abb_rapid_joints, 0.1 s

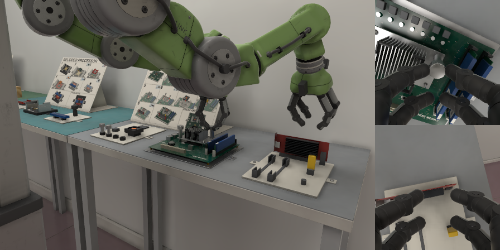R joints 17 -14 60 67 150 105 -130, 568 -337 1020, 42 -7 -90, -17 -99 0, 30, tips 18 -23 147, 18 23 147, -18 23 147, -18 -23 147. L joints -25 26 26 48 137 128 -87, 548 -38 958, -7 -3 -100, 38 -92 0, 16, tips 19 15 147, 18 -16 147, -18 -11 145, -18 11 145. Torso joints 837. Base. Camera -232 -488 1192, 79 56 -25, 58 -82 1
T_ROB_R: MoveAbsJ [17.5,-14.4,59.5,67.0,150.1,105.3,-130.4], vmax, fine, tool0;
T_ROB_R: g_MoveTo 29.6;
T_ROB_R: Set_thumb [18.4,-22.6,146.5];
T_ROB_R: Set_index [18.4,22.9,146.8];
T_ROB_R: Set_middle [-18.4,23.1,146.9];
T_ROB_R: Set_ring [-18.4,-23.2,146.8];
T_ROB_L: MoveAbsJ [-25.2,25.5,25.7,48.4,137.5,128.1,-87.5], vmax, fine, tool0;
T_ROB_L: g_MoveTo 15.5;
T_ROB_L: Set_thumb [18.7,15.2,146.8];
T_ROB_L: Set_index [18.4,-16.3,147.0];
T_ROB_L: Set_middle [-18.4,-10.9,144.8];
T_ROB_L: Set_ring [-18.4,10.5,144.7];
Set_torso [837.2];
Set_base [0.0,0.0,0.0];

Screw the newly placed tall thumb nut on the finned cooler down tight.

T_ROB_R: MoveAbsJ [17.5,-14.3,59.4,66.9,150.2,105.1,-130.3], vmax, fine, tool0;
T_ROB_R: g_MoveTo 29.9;
T_ROB_R: Set_thumb [18.4,-23.3,146.4];
T_ROB_R: Set_index [18.4,23.6,147.2];
T_ROB_R: Set_middle [-18.4,23.5,147.0];
T_ROB_R: Set_ring [-18.4,-23.6,146.9];
T_ROB_L: MoveAbsJ [-25.3,24.9,26.8,47.8,134.8,129.2,-118.5], vmax, fine, tool0;
T_ROB_L: g_MoveTo 0.0;
T_ROB_L: Set_thumb [18.9,9.9,144.8];
T_ROB_L: Set_index [18.4,-8.3,144.0];
T_ROB_L: Set_middle [-18.4,-8.6,143.7];
T_ROB_L: Set_ring [-18.4,9.2,143.6];
Set_torso [838.2];
Set_base [0.1,0.1,0.0];
